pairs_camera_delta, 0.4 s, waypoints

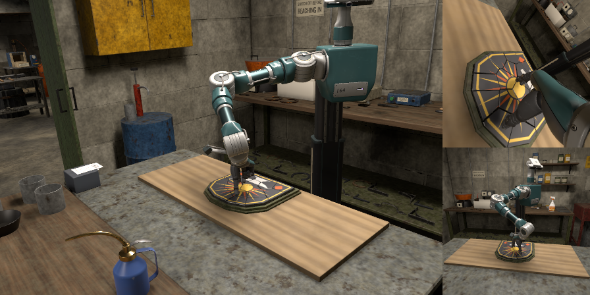R 66 140 1328, 6 95 32, 21 -32 92, 96, tips 15 -10 124, 24 103 125, 6 103 126, -10 40 66, -21 40 59. Base. Camera 636, -6 -95 -32

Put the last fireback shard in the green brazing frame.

position x=+21 y=-91 z=-20 grip=-1 thumb thumb_x=+0 thumb_y=+1 thumb_z=+0 index index_x=+0 index_y=+0 index_z=+0 middle middle_x=+0 middle_y=-1 middle_z=+0 ring ring_x=+0 ring_y=+0 ring_z=+0 little little_x=+0 little_y=+0 little_z=+0 | base forward=+0 left=+0 turn_left=+0.0
